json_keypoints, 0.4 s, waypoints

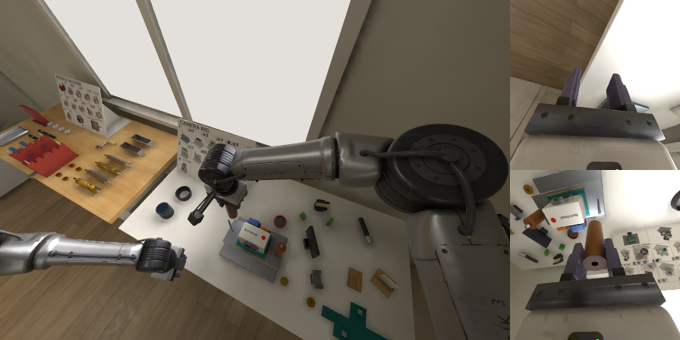R 441 119 324, 0 0 -100, 27 96 0, 31. L 280 300 89, 0 0 -100, 100 -1 0, 44. Base. Camera 233 12 780, 59 9 -80, 16 -99 0
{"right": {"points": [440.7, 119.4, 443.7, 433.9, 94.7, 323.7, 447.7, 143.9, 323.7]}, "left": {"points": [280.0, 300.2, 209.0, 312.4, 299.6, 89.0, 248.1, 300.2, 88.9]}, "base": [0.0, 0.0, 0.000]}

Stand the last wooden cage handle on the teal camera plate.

{"right": {"points": [431.8, 137.6, 418.6, 429.5, 127.2, 298.6, 434.7, 146.8, 298.5]}, "left": {"points": [279.9, 299.6, 209.0, 312.4, 298.9, 89.1, 248.0, 299.5, 89.0]}, "base": [-0.4, 0.2, 0.000]}
